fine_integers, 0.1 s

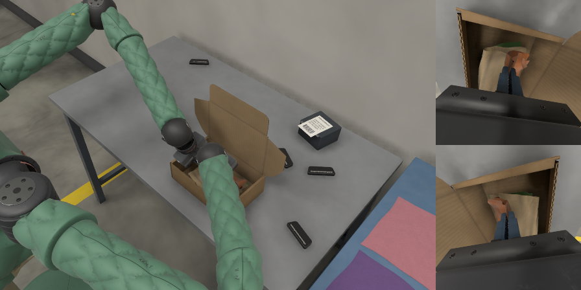R 604 -382 89, 39 7 -92, -92 1 -39, 4. L 606 -262 89, 39 -7 -92, 92 0 39, 4. Base. Camera 25 -889 1052, 51 48 -72, 69 -72 1
60414,-38163,8922,-19810,19648,-3265,350,60555,-26216,8901,19920,19546,3272,357,0,0,0

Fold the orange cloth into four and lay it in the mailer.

59510,-38133,7653,-19934,19781,-3081,575,59508,-26180,7656,20026,19681,3015,0,2,1,-1
